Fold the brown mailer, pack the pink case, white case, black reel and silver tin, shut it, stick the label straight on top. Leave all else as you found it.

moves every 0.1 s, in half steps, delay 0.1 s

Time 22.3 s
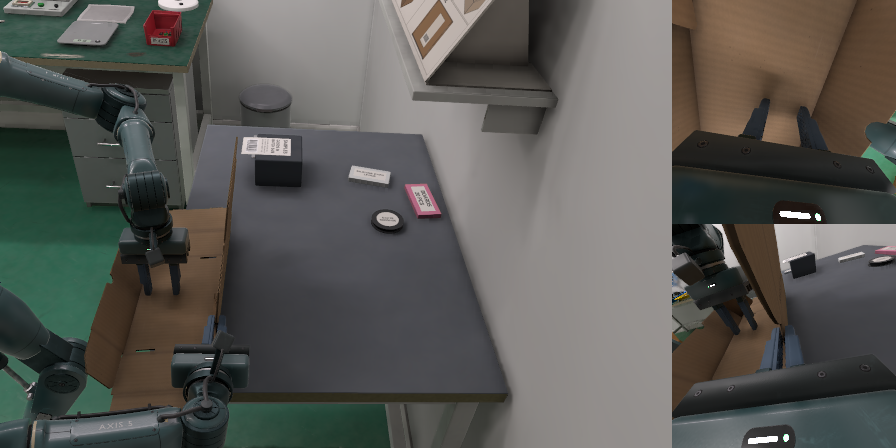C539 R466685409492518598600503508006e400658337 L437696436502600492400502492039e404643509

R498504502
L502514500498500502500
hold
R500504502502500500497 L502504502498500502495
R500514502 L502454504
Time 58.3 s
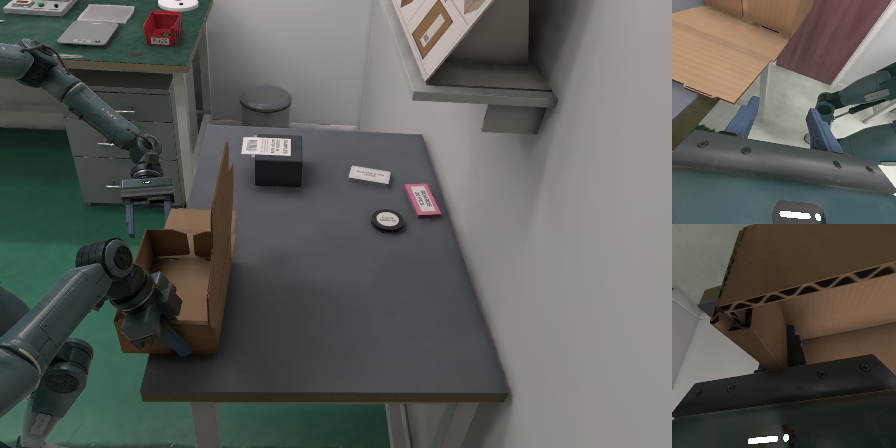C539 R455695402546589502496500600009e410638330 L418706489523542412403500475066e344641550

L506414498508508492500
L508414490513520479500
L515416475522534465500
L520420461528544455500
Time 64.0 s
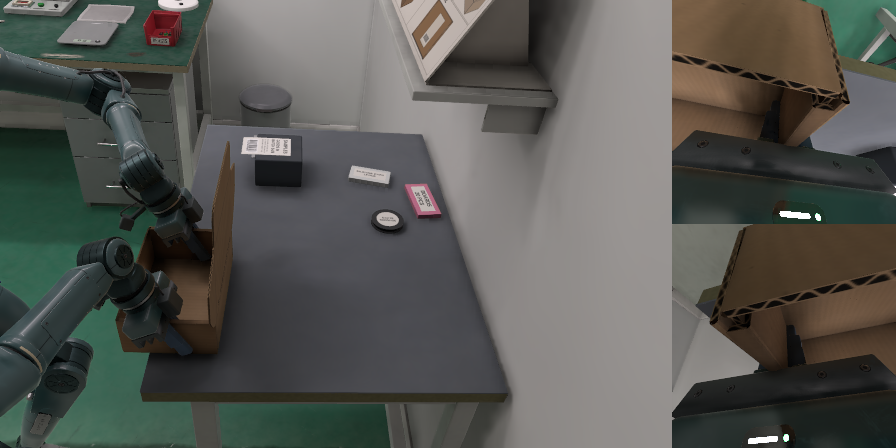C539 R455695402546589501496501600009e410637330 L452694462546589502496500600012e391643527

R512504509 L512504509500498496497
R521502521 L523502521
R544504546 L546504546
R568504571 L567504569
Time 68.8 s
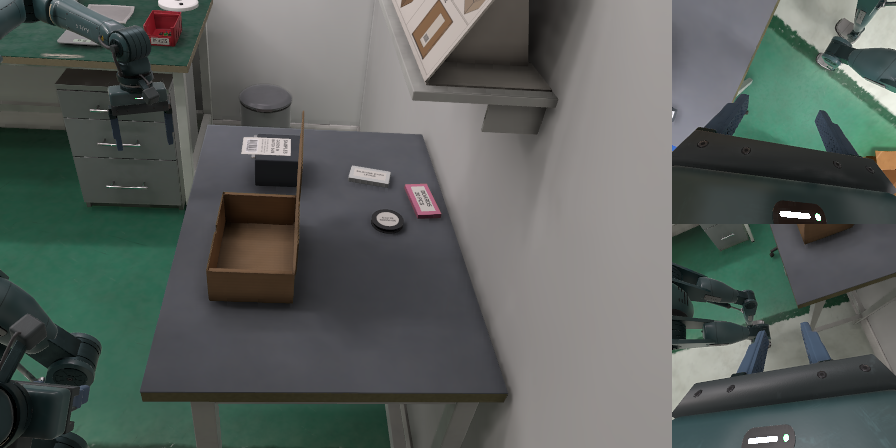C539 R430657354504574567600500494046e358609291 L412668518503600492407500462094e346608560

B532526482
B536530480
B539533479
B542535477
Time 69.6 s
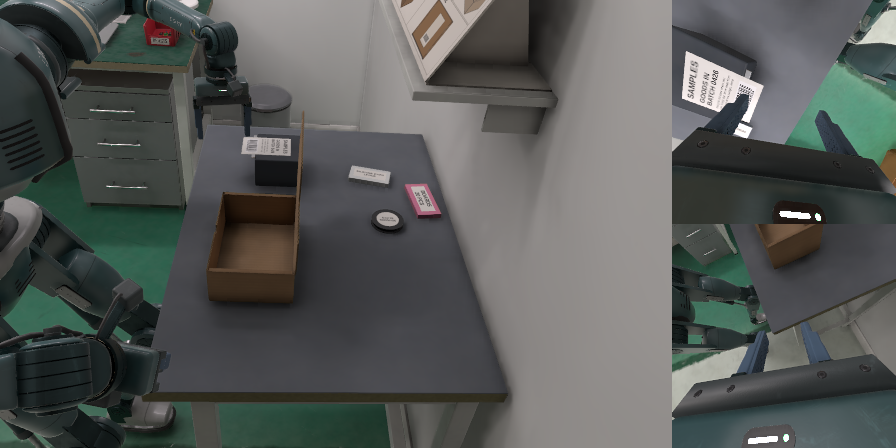C539 R452657370512574566598500482046e373609315 L454668534502600492404500474094e393608583

B541534478
L500500500 B538532479
B535528481
B530525483
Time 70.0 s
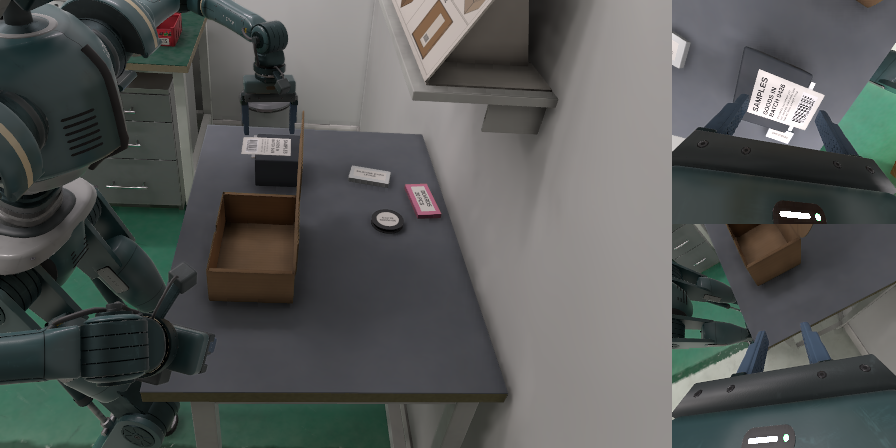C539 R464657376516575565597500476046e383609327 L476668541502600492402500479094e421608594

B525520486
B519516489
B513511493
B506506497
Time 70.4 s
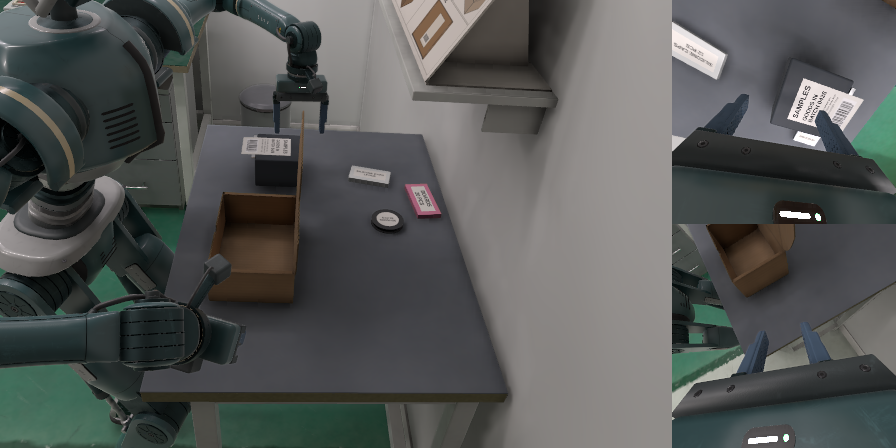C539 R474657381519575564596500472046e390609335 L495668545501600491401500484094e439608600

hold
hold
hold
hold
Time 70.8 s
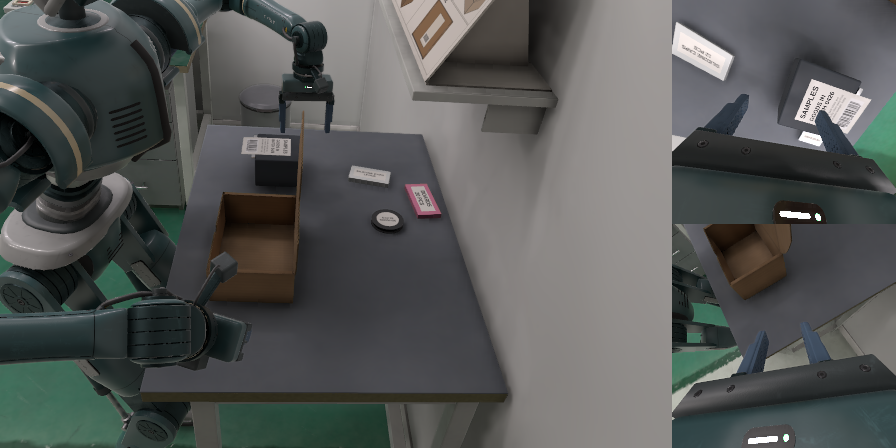C539 R475657382519574564596500471046e391609336 L496668545501600492401500485094e441608601

L508500498500500500504
L547502486502500498500
L591504474504500498500
L615506466504500498500
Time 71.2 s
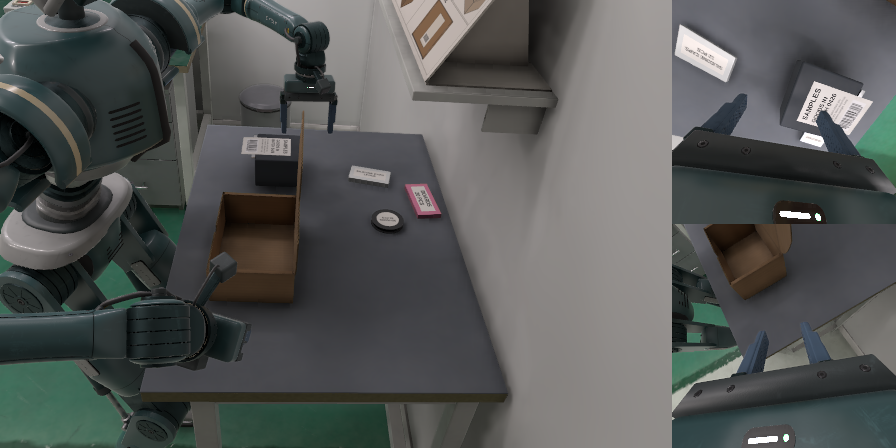C539 R475657382519574564596500471046e391609336 L500668544502600492401500485098e445611600

L618506464506500498500
L616508462506500496500
L614514458506500496500
L610522455506500496500
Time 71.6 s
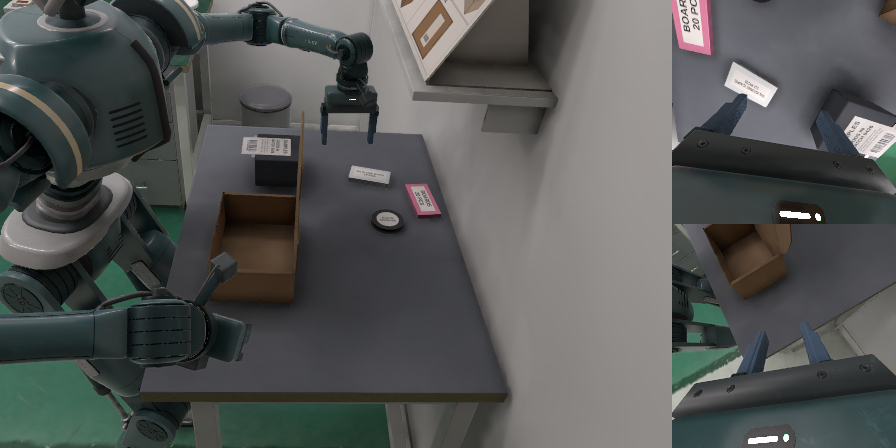C539 R475657382519575564596500471046e391609336 L521669538502600495401502485098e466625587

L608528451506500496500
L606534451506500494500
L602538453
L584538464504500496500
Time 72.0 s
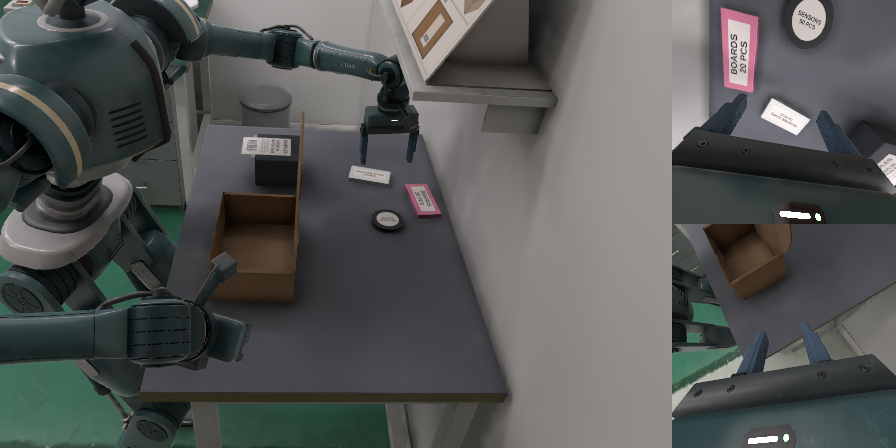C539 R475657382519575564596500471046e391609336 L544674528504600498401504485098e483630569

L565536477504500496500
L538522490
L514510499
hold
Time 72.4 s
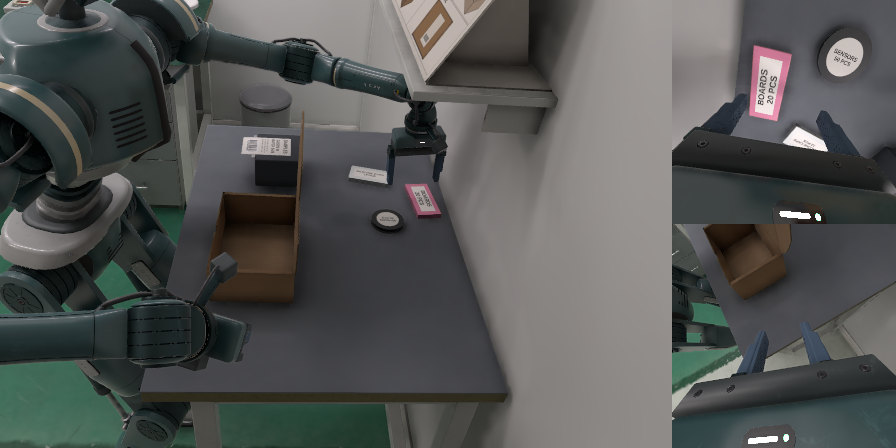C539 R475657382519574564596500471046e391609336 L561682521506600501401506485098e491631555

hold
L526526499500498500497
L546550496500496502500
L536558496500498502497
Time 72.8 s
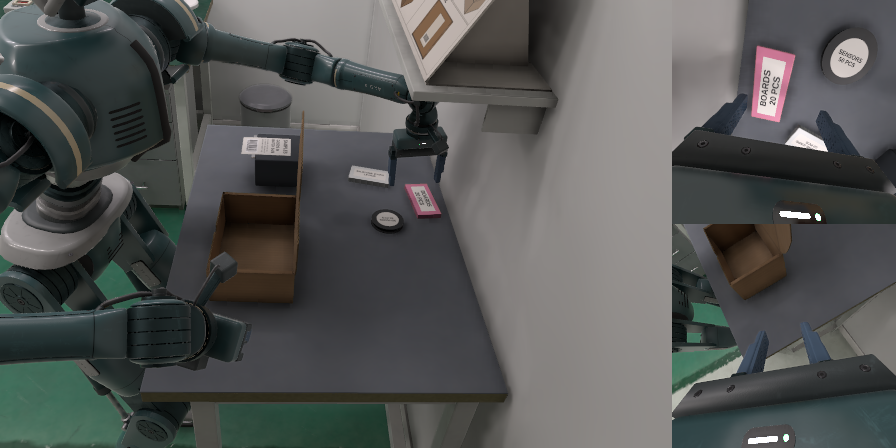C539 R475657382519574564596500471046e391609336 L563684522507600501401507484095e491631553

L516550499
L504538502500500500497
L502526500
L502514500500500500497
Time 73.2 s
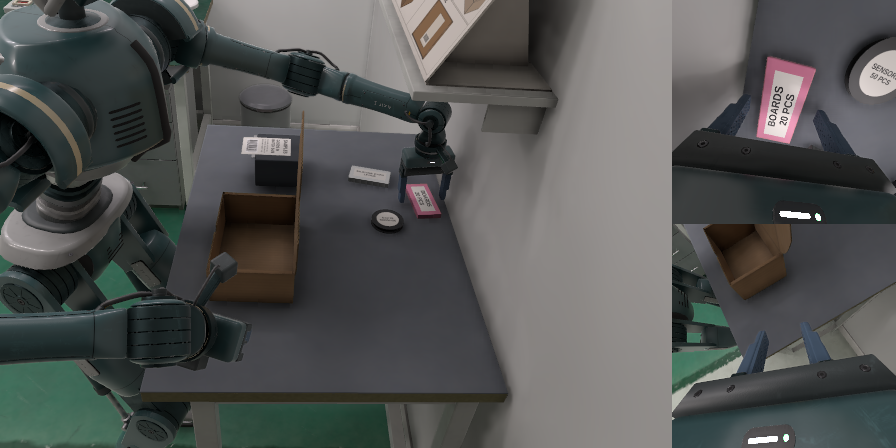C539 R475657382519574564596500471046e391609336 L567694521505600501402505483089e494632544

hold
L500500500500500500497
hold
L500498500500500500497
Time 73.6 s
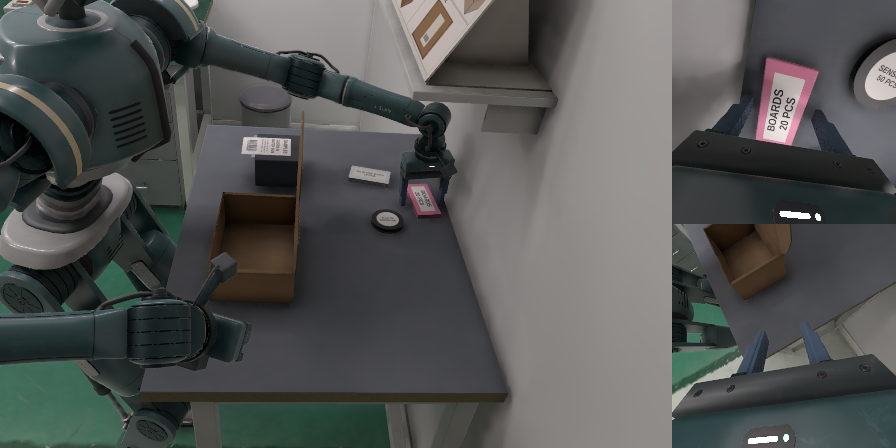C539 R475657382519574564596500471046e391609336 L568696521505600501402505483083e494633543

hold
L500500502500498500497
hold
L500500500500500500497
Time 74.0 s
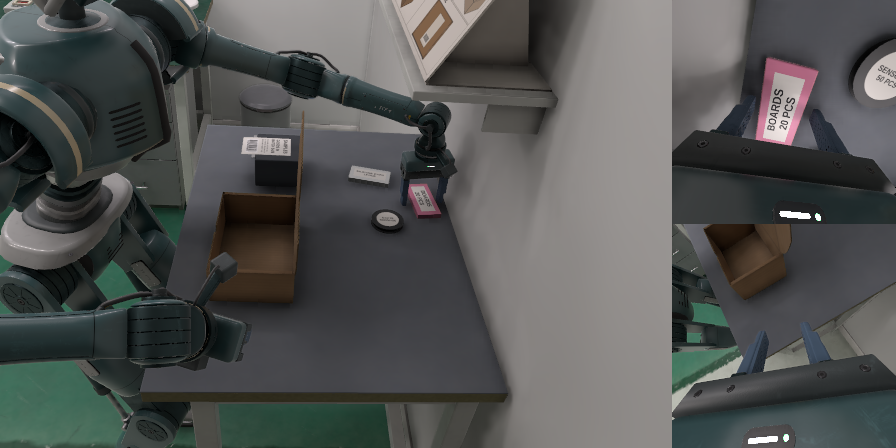C539 R475657382519574564596500471046e391609336 L568696521505600501402505483077e494633543

hold
L500500500500500500497
hold
L500500500500500500497
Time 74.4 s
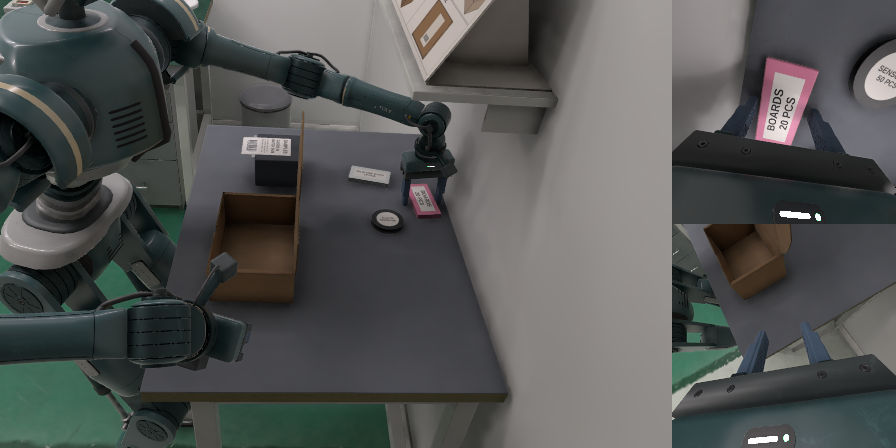C539 R475657382519574564596500471046e391609336 L568696521505600501402505483071e494633543

hold
L500500500500500500497
hold
L500500500500500500497
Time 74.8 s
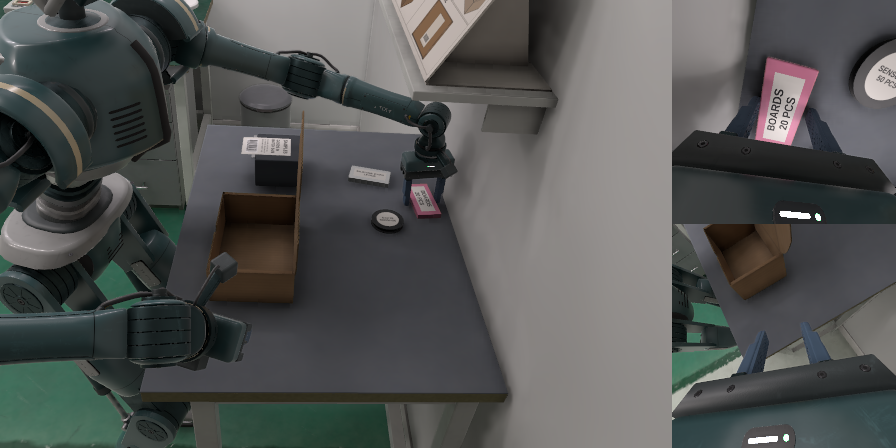C539 R475657382519574564596500471046e391609336 L568696521505600501402505483065e494633543

hold
L500500500500500500497
hold
L500500500500500500497
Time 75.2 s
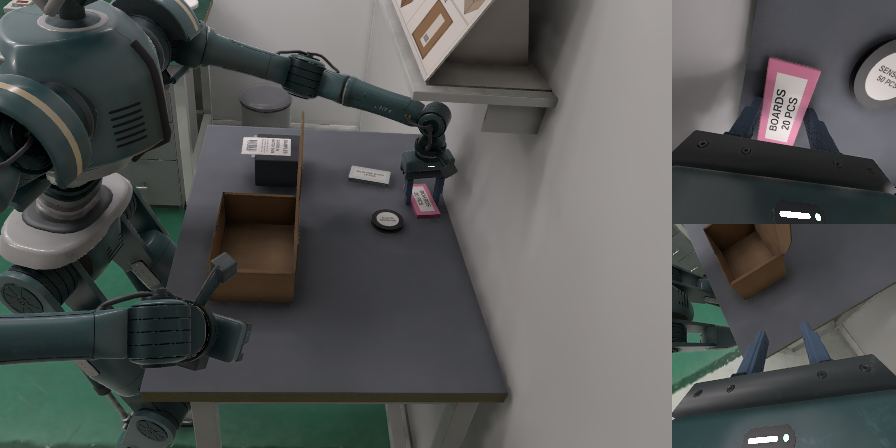C539 R475657382519574564596500471046e391609336 L568696521505600501402505483059e494633543

hold
L500500500500500500497
hold
L500500500500500500497
L500500500500500500497
L500500500500500500497
L500500500500500500497
L500500500500500500497
hold
L498492500500502500500
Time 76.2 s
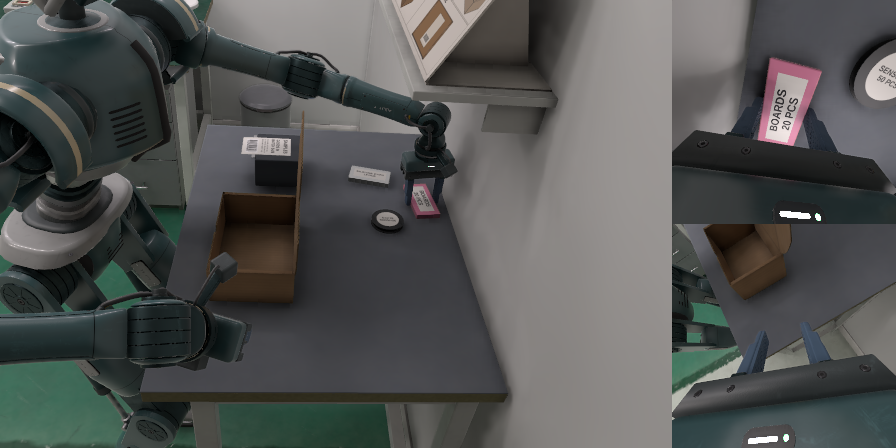C539 R475657382519574564596500471046e391609336 L568696521505600501402505483056e494633543

L490448500500506500500
L476406503500512500500
L447406515500532500500
L415434524500552502500
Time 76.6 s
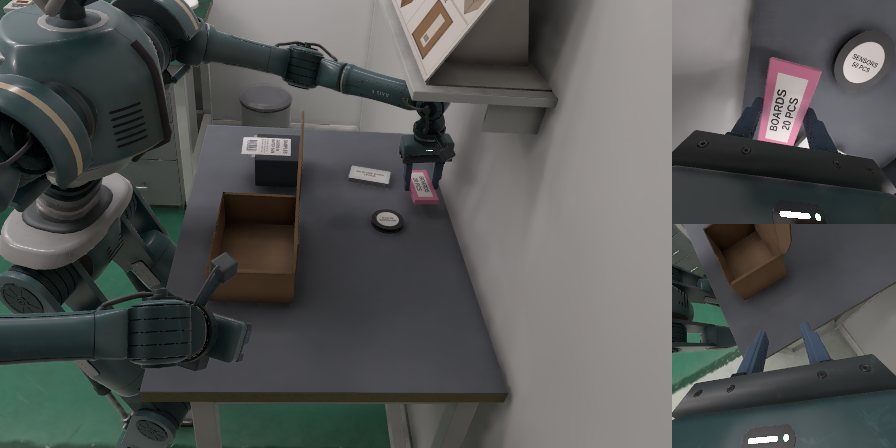C539 R475657382519574564596500471046e391609336 L564683522506600501401506490056e493630549

L391456531502564504500
L381466532502568504500
L375470532502568504500
L375472532500568504497
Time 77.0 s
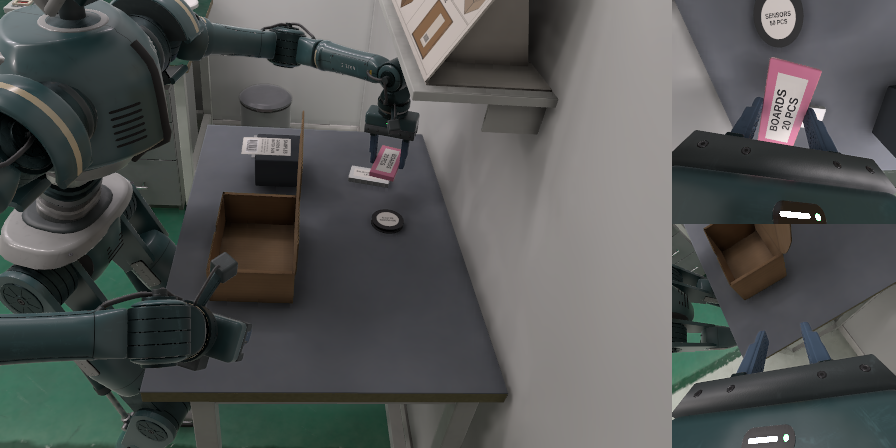C539 R475657382519574564596500471046e391609336 L542674528505600500406505535056e482628571

L373476528500570504500
L371480520502570504500
L370486508502570504500
L370492496502570506500
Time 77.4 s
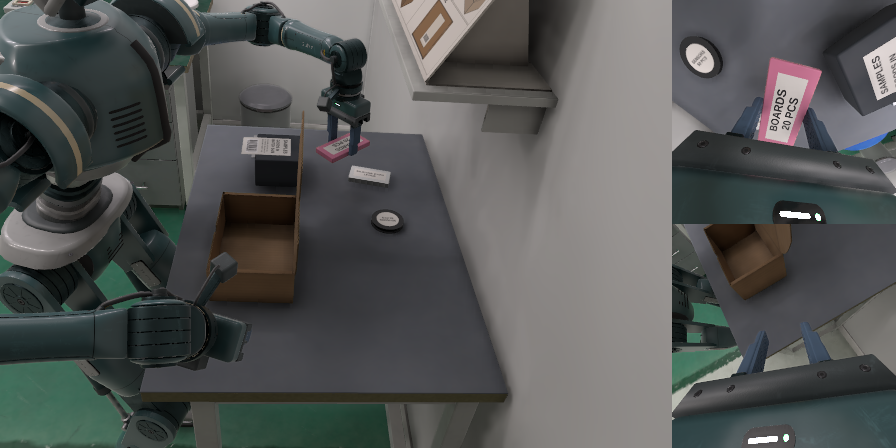C539 R475657382519574564596500471046e391609336 L515669533504600500435503576056e466623588

L369496488500570506500
L369500482500570506500
L369502476499560516500
L372502470497548530500
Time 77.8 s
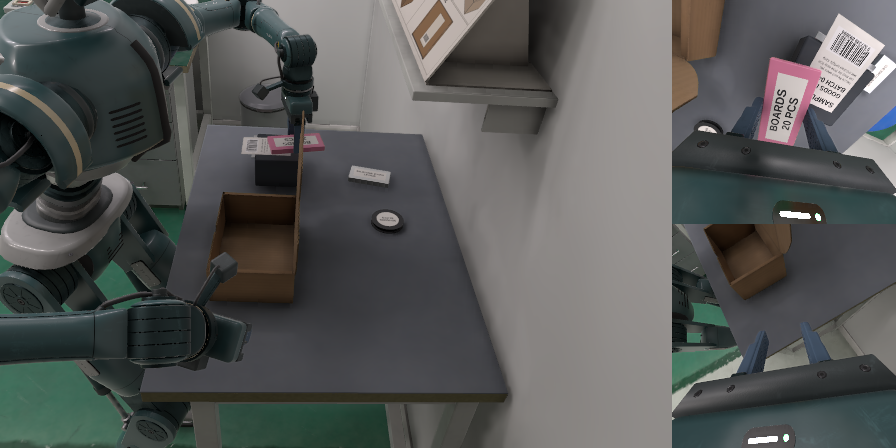C539 R475657382519574564596500471046e391609336 L488669530500600500479500598056e454617596

L391502447504528536500
L414502420512512533500e603566429
L455502394511504512500e627566394
L494500378503502486500e626534378
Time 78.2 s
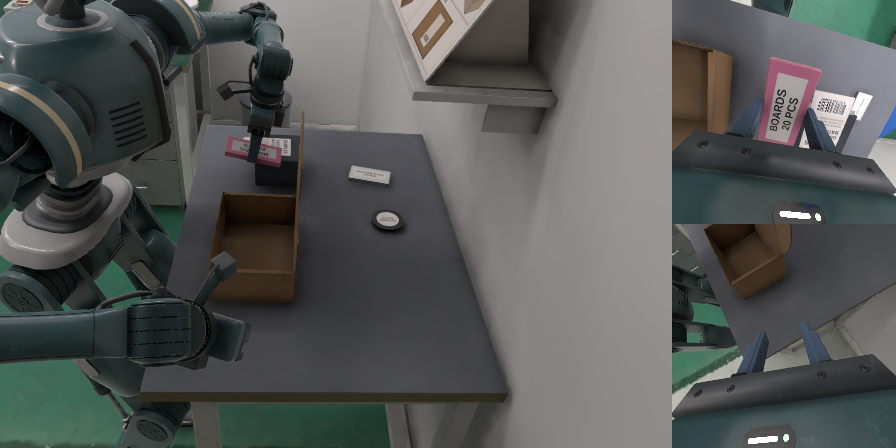C539 R475657382519575564596500471046e391609336 L467669517478597506497493600056e463624590

L518500373495500470500e610502379
L528500373486500467500e584498384
L530508374487500477500e569488387
L530518380492500490500e551498389
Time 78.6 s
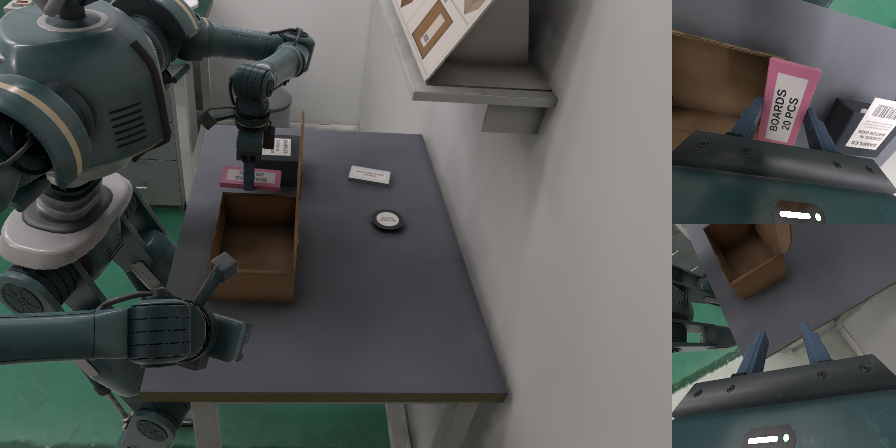C539 R475657382519575564596500471046e391609336 L471669490498600502497498600056e487628564

L526556415e522520427
L518596457
L511604487
L508586498
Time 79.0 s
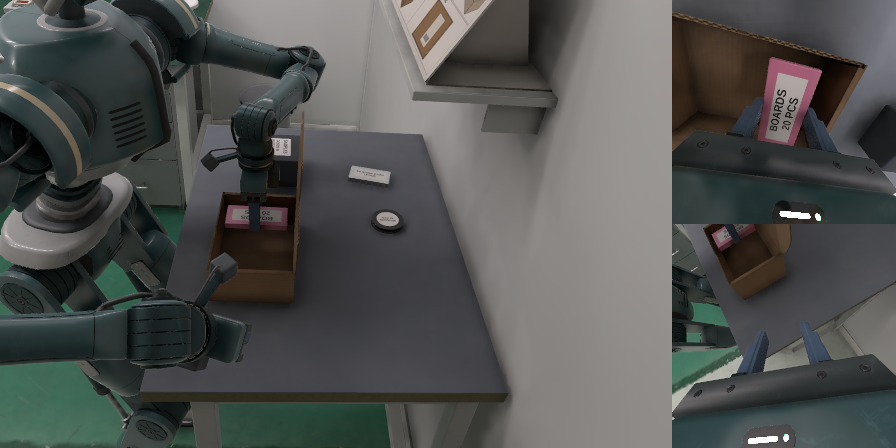C539 R475657382519574564596500471046e391609336 L475680476500600501496499600056e493631548

L506562500
L504542502500500500512
L502520502
L502508500
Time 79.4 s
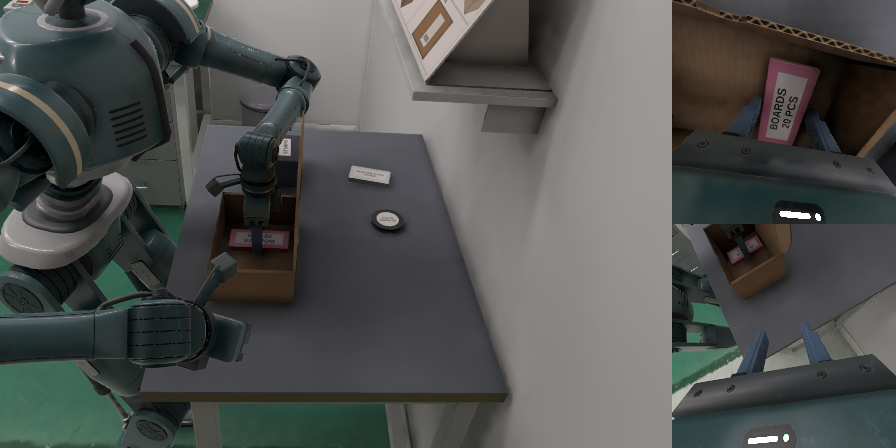C539 R475657382519574564596500471046e391609336 L477695475500600500497500600066e490637549

hold
L500500500
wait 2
L500492500
L498480500
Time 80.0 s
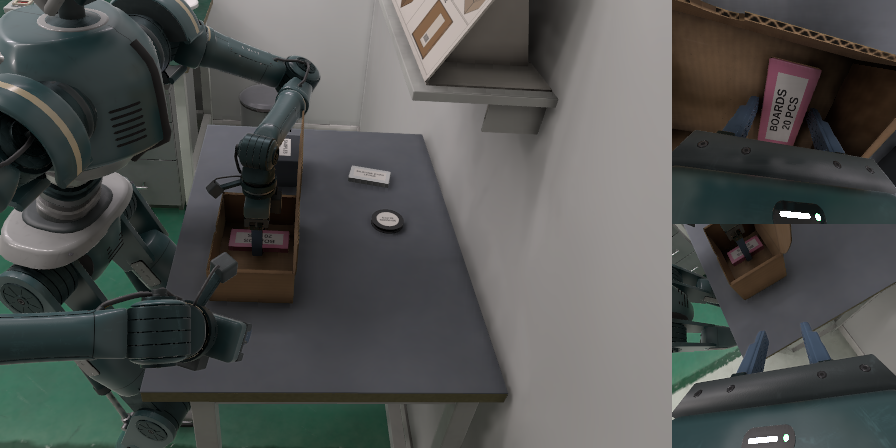C539 R475657382519574564596500471046e391609336 L477696475500600500497500600068e490638549

L484452499
L468426500
L460412500
L460414504
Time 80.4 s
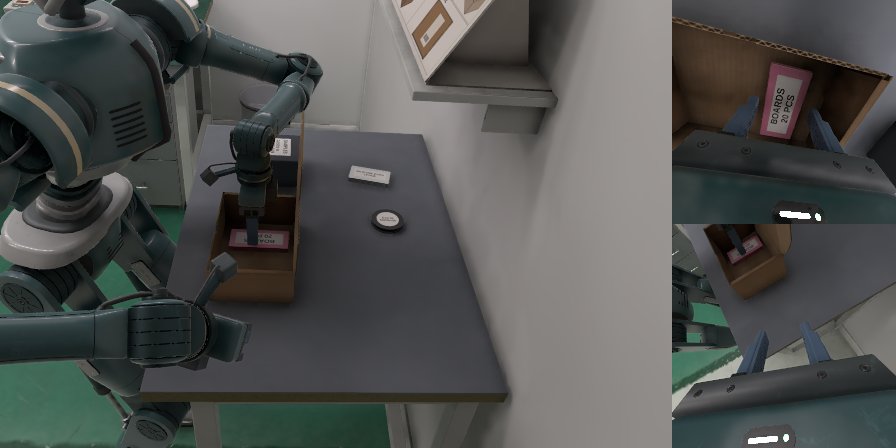C539 R475657382519574564596500471046e391609336 L473686475500600500496500600068e492634548

L465428526500500500500e510464506
L472444551500500502512e502446536
L482470577506500508500e487454569
L490490591513500515500
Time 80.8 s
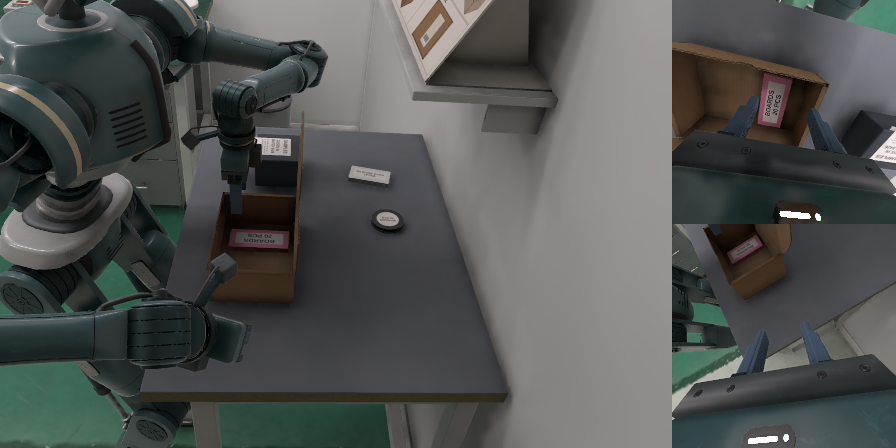C539 R475657382519574564596500471046e391609336 L466670480500600500497500600073e494626549

L493500596515500521500
L495500596513500525500
L495500596507500528500
L501500596501492526500
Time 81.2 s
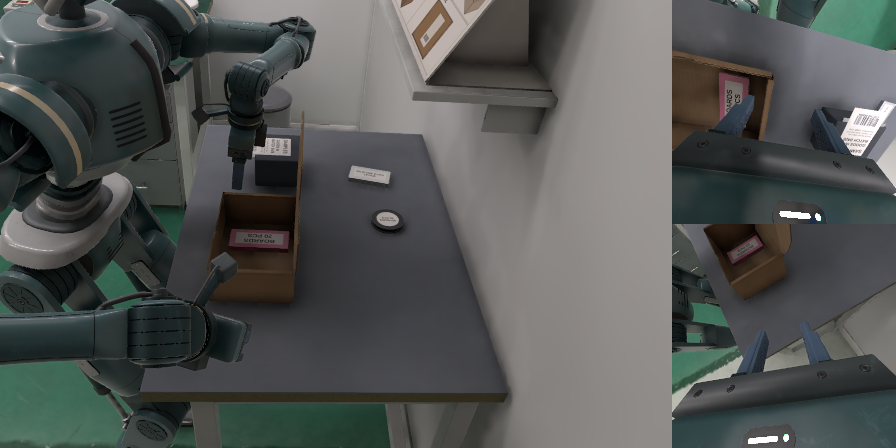C539 R475657382519574564596500471046e391609336 L464669500486599509497491600080e485622569

L513500596501464514500
L526500589504432500500
L548500578507412482500
L567500565510404467500
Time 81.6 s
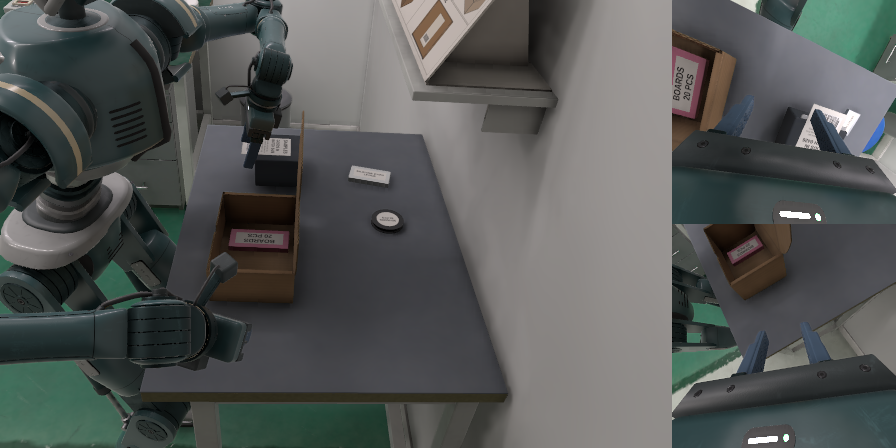C539 R475657382519574564596500471046e391609336 L466669520474597504474489596080e464616591

L581498550510400463500
L588498540508400468500
L592498534507400480500
L594500530504400494500
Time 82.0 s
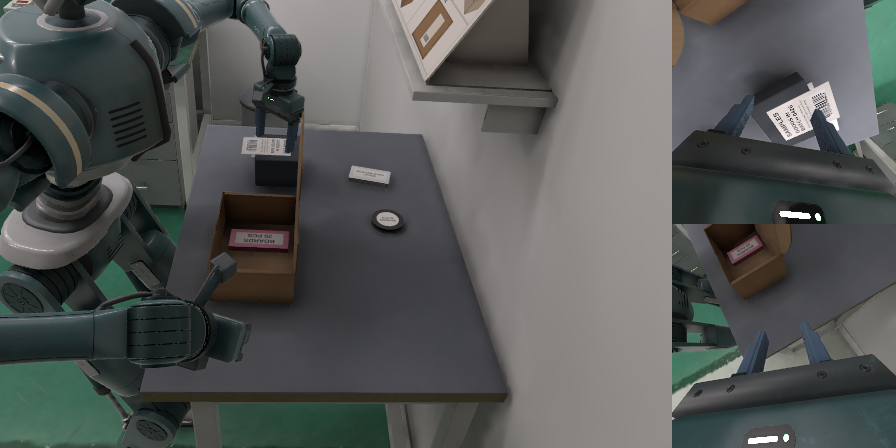C539 R475657382519574564596500471046e391609336 L482669532497600499415498553080e449611598

L594500530502400500500
L593500528500402500500
L591504526502402498500e537506482
L591510524502400498500e543502478
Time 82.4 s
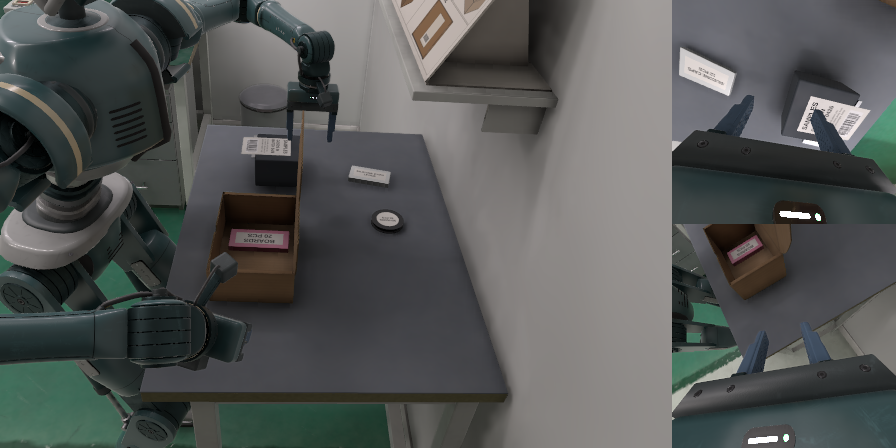C539 R475657382519574564596500471046e391609336 L500669537499600500400499492080e454613596

L593518520502400498500e547506474
L593526516500400498500e547520470
L589536510500400500500e550524464
L582544504500406500500e552522459
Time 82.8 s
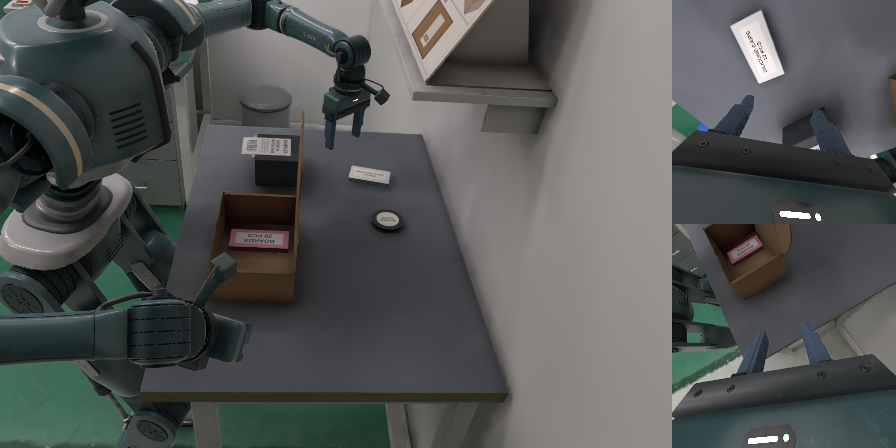C539 R475657382519574564596500471046e391609336 L519671542500600500431500428080e464615591

L568544501502434498500
L550536500502466498500
L526522499
L510508500
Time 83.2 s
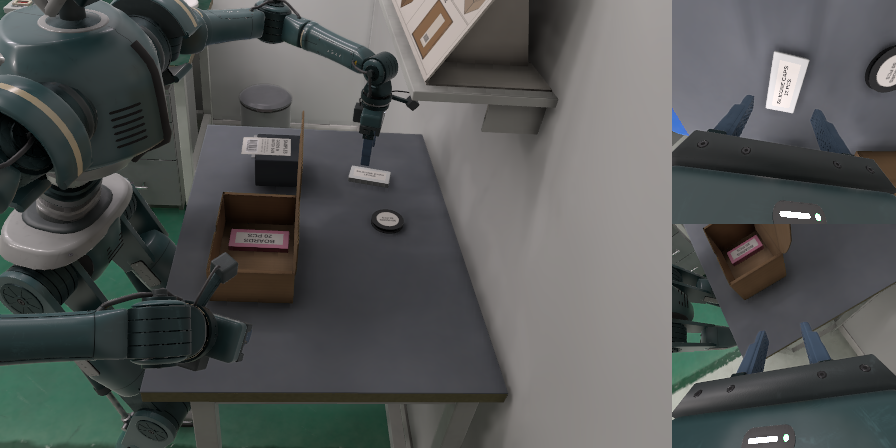C539 R475657382519574564596500471046e391609336 L536681544499600500483500401080e473619583

hold
hold
hold
hold
L504532498500500500497
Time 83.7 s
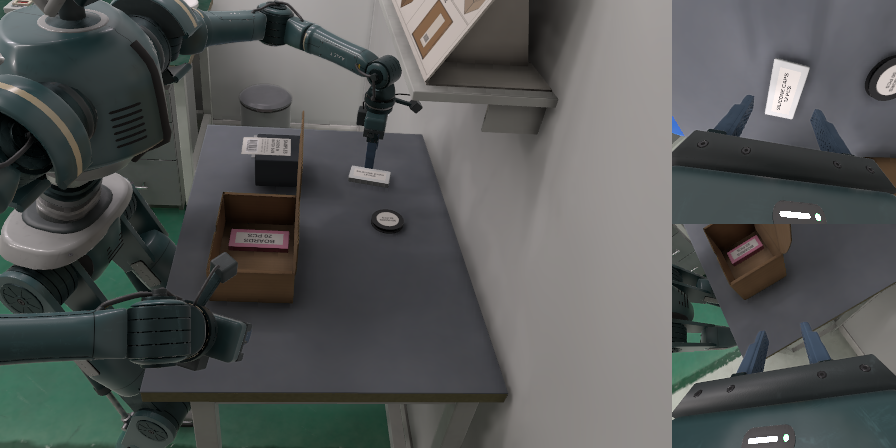C539 R475657382519574564596500471046e391609336 L537682544500600500484500401080e474620583

L508560498
L506566500500502500497
L504550500
L500534500
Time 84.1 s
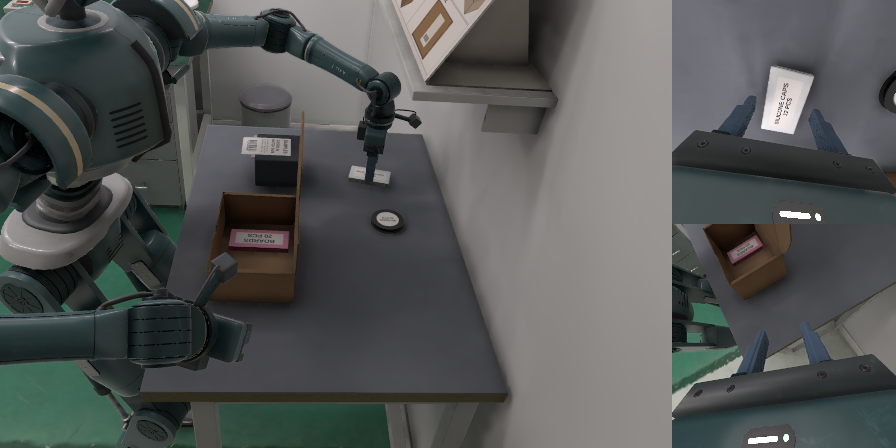C539 R475657382519574564596500471046e391609336 L539692544500600500483500401075e475623581

L500524500500500500497
L500512500
L500504500500500500497
hold
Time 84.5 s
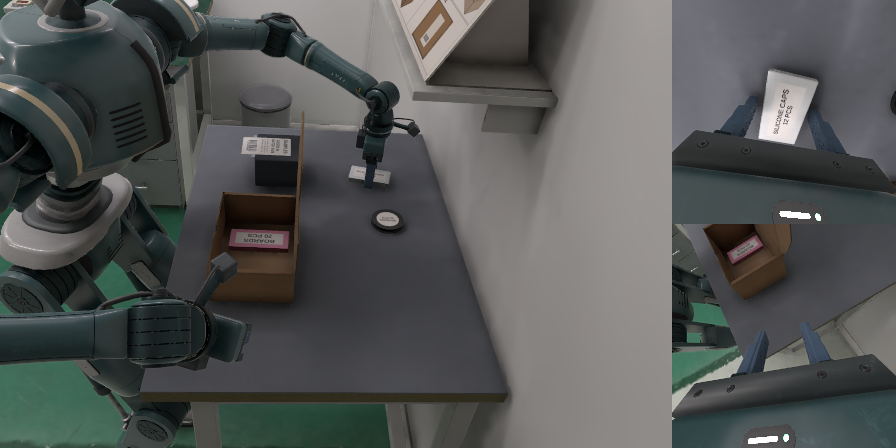C539 R475657382519574564596500471046e391609336 L539697543500600500483500401068e475625580

L500500500500500500497
hold
L500500500500500500497
hold
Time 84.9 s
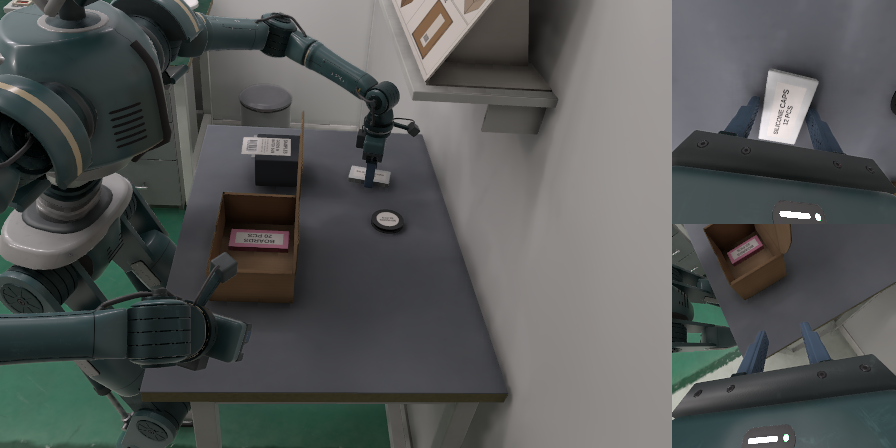C539 R475657382519574564596500471046e391609336 L539697543500600500483500401062e475625580

L500500500500500500497
hold
L500500500500500500497
hold
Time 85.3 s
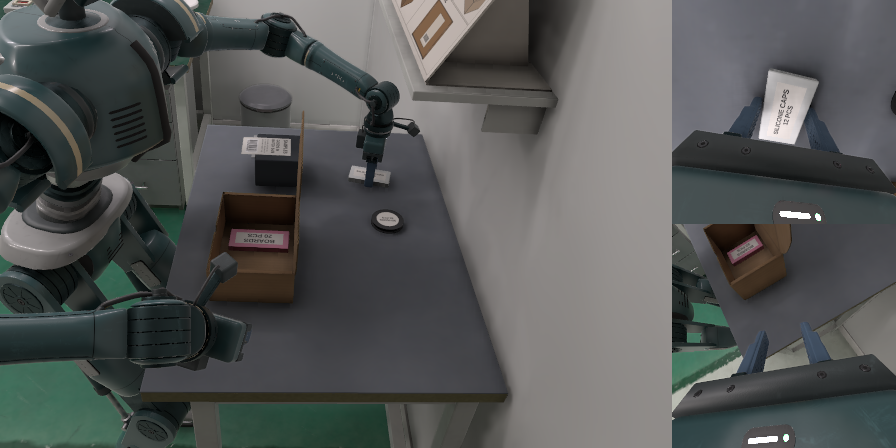C539 R475657382519574564596500471046e391609336 L539697544500600500483500401060e475625580

L500500500500500500497
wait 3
L500464500
L496428500500506500500
L484410499500538500500
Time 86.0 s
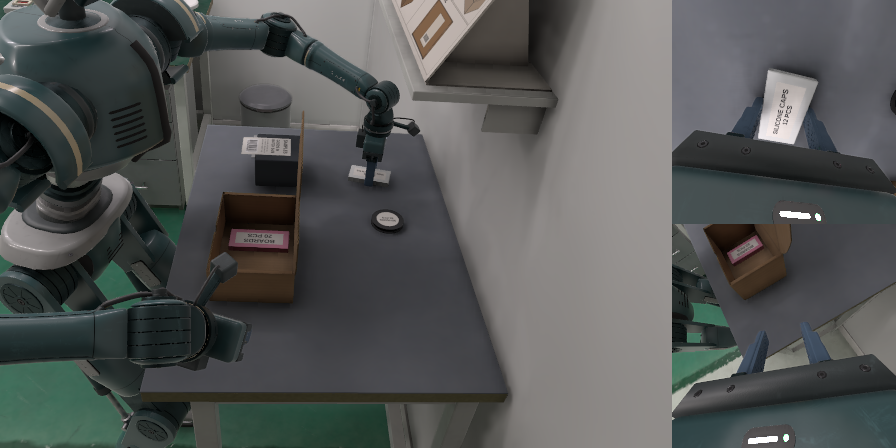C539 R475657382519574564596500471046e391609336 L538694543500600500483500402055e475624580

L466420500500576500500
L446434499500594500500
L432446499498598500500
L422458496498598502500
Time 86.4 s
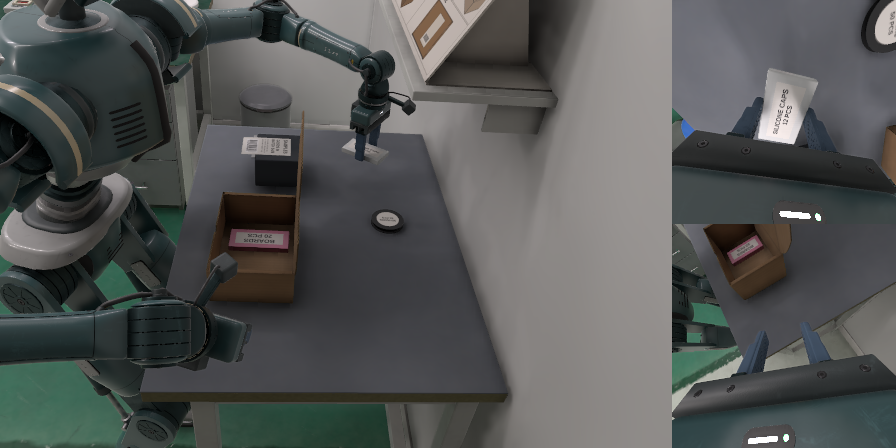C539 R475657382519574564596500471046e391609336 L532677543501600500442501419055e470618586

L418466492500598502500
L417476486500596500500
L415482482500596502500
L413490478500598502500
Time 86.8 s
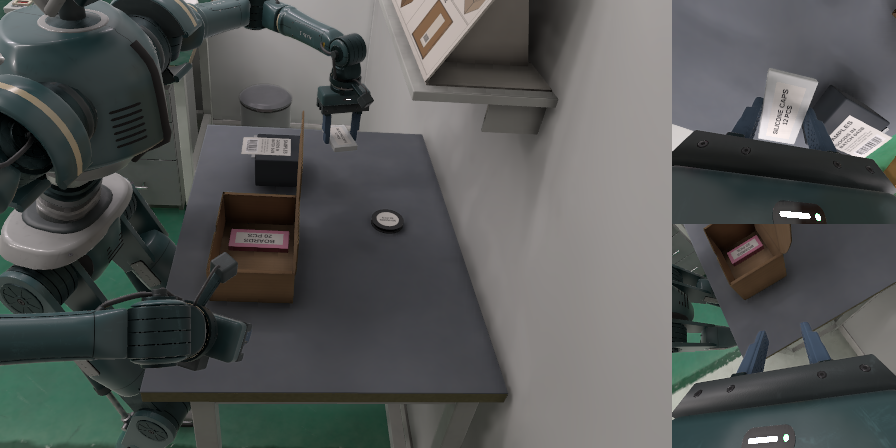C539 R475657382519574564596500471046e391609336 L515670541501600500403501477055e460614593

L415496474500598502500
L417500472498596502500
L416502470498596502500
L416502470500598500500
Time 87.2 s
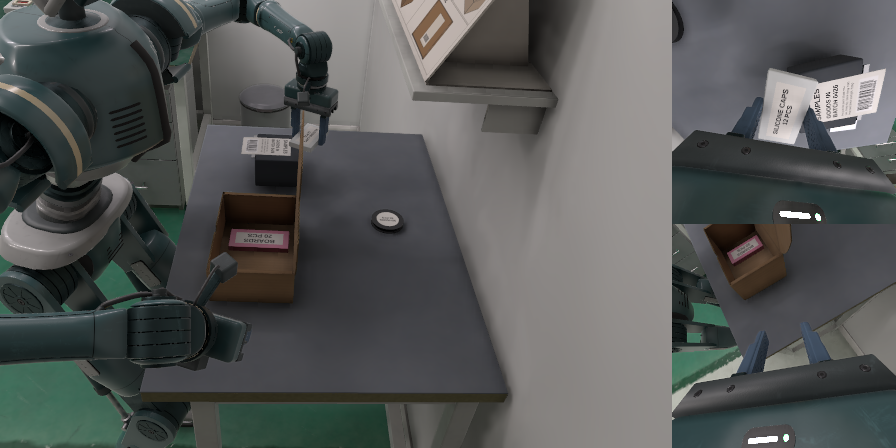C539 R475657382519574564596500471046e391609336 L497669536500600500411500546055e453613597

L416502470498598504500
L418502464495598518500e514498495
L424500456494592532500
L439500443500566532500
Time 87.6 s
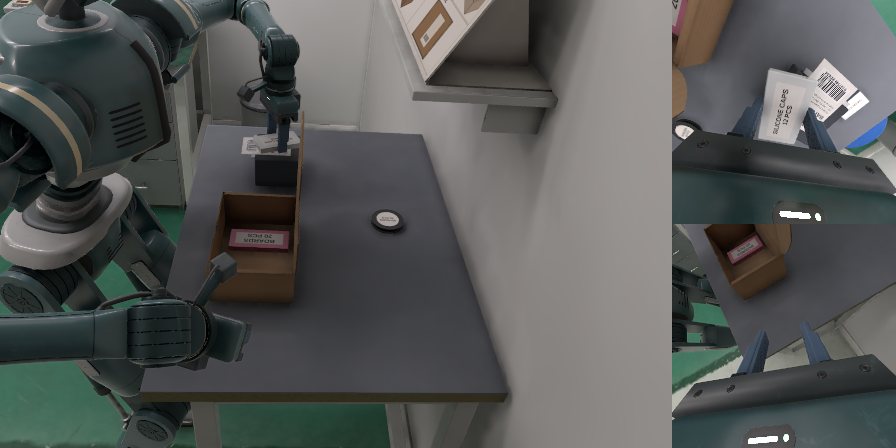C539 R475657382519574564596500471046e391609336 L479669529496600499464499593055e451612598

L453500430505536524500
L470500419506516508500
L488500414504504492500
L500500412499500482500
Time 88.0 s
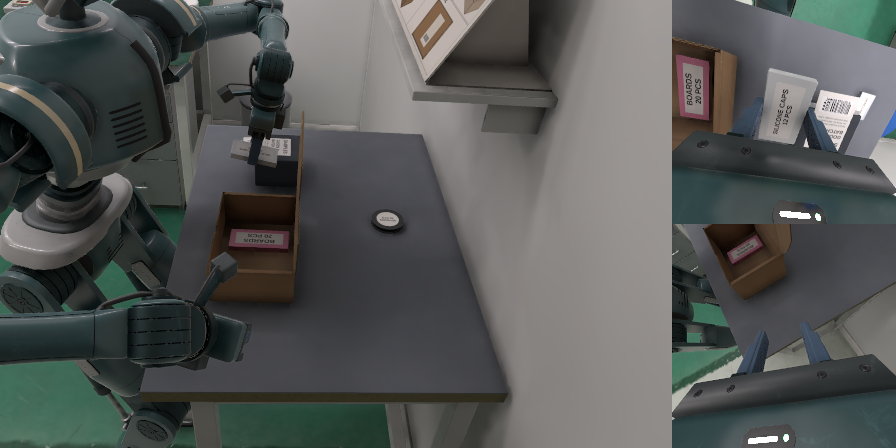C539 R475657382519575564596500471046e391609336 L469669515480598505497494600055e470617586

L508500412495500478500
L510500411491500478500e562506415
L510500411489500481500
L512500411491500486500
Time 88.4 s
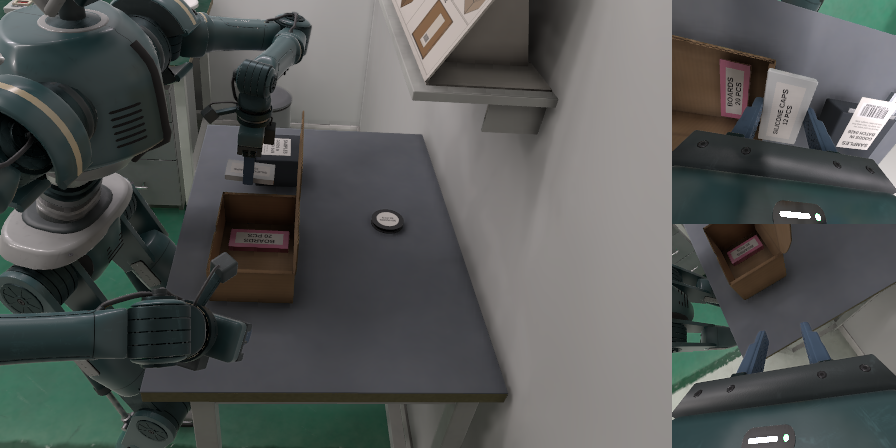C539 R475657382519575564596500471046e391609336 L469669498492600504497495600055e486621568

L512506415
L515528429
L515552447
L517572473
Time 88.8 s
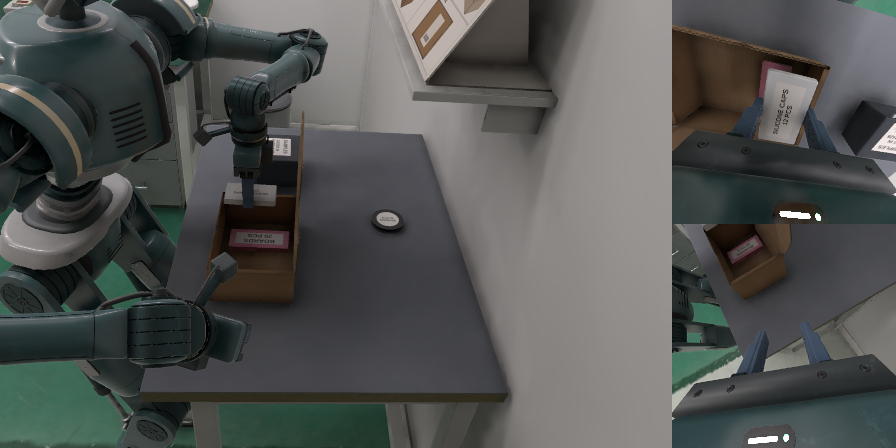C539 R475657382519575564596500471046e391609336 L472670480500600500497500600055e494624550

L516580493
L514572501
L510554502
L508536500
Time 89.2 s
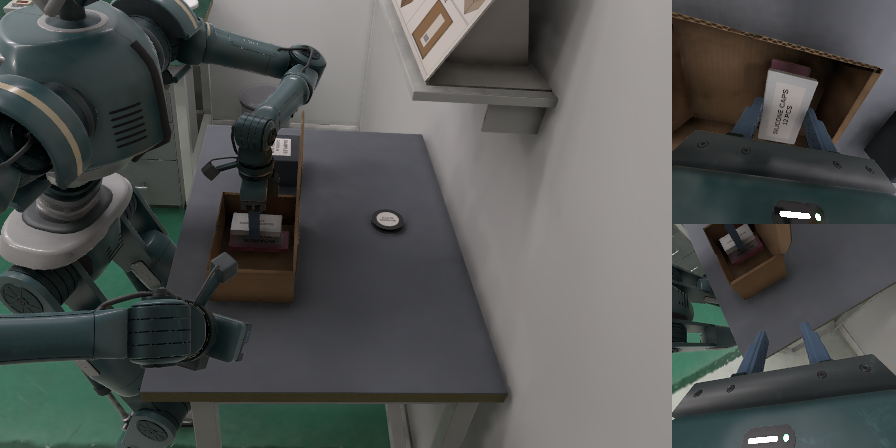C539 R475657382519574564596500471046e391609336 L475685475500600500497500600055e493631548

L504524502500500500513
hold
L500504500
hold
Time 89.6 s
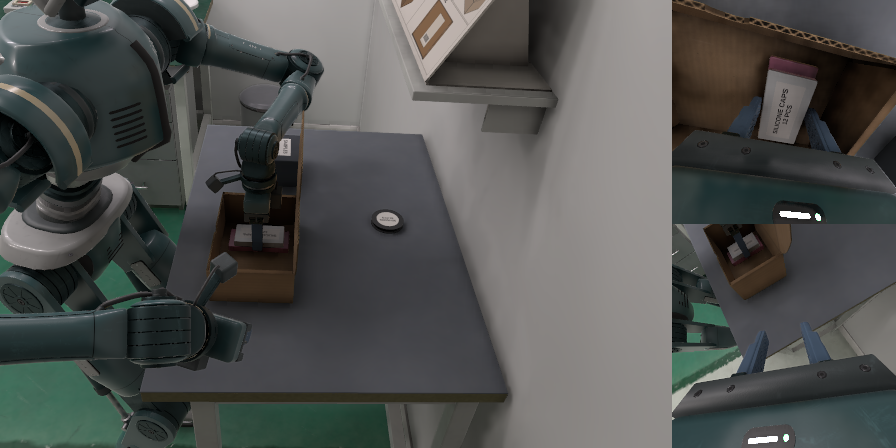C539 R475657382519574564596500471046e391609336 L477693475500600500497500600066e492634549

L500500500
hold
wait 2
L500492500
L496478500
